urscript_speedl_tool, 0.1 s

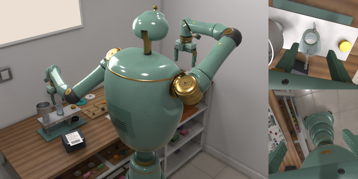R 269 613 1418, 0 100 0, 67 0 -74, 110. L -520 908 1509, 0 100 0, 74 0 67, 56. Base. Camera 1113, -1 48 87, 100 3 0

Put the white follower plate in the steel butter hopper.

speedl(in_tool([0.000, 0.000, 0.000, 0.00, 0.00, 0.00]), a=5) # right
rq_move(0) # right
speedl(in_tool([0.096, 0.174, -0.026, 0.00, 0.00, 0.00]), a=5) # left
rq_move(126) # left
set_base([0.000, 0.000, 0.00])
